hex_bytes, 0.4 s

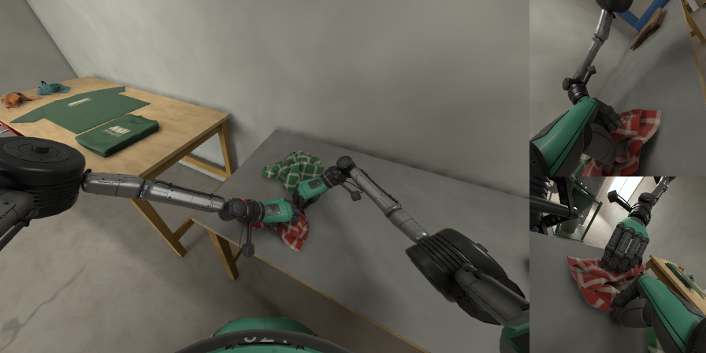R 136 559 385, -20 98 -5, -96 -21 -21, 0, tips 15 43 125, 22 51 126, 5 49 126, -12 47 122, -28 49 109. L 74 529 306, 30 92 25, -93 34 -13, 24, tips 15 -27 124, 21 -66 125, 4 -67 125, -13 -66 122, -28 -69 109. Base. Head 0 42. Camera 577, 0 71 70, 100 0 0

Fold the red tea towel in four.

800800800800800800FFF8008008008008008008008008008008008008008008007FC81C80F800800800E138007B580080085080080085A80180086A80180B866801800800800800800
